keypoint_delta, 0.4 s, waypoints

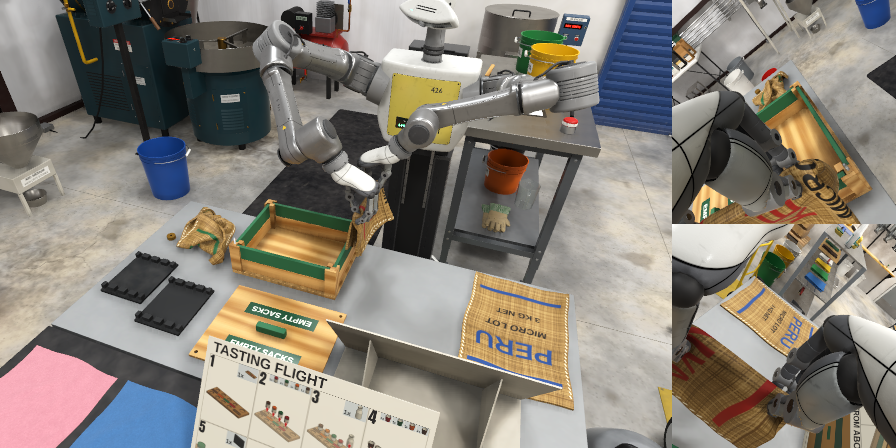R 79 654 917, 1 100 -1, 95 -1 -32, 0, tips 17 42 134, 25 58 136, 5 57 137, -11 51 131. L 114 654 1045, -2 100 1, 95 2 -31, 3, tips 16 -36 135, 26 -55 136, 6 -57 137, -12 -53 132. Base. Camera 918, 1 60 80, 100 -2 0

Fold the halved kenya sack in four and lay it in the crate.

R494501501500499501500499501t507546472i494472486m500481490 L495500502496501501504501498t507451473i491529484m499518490r500502499 B500500500
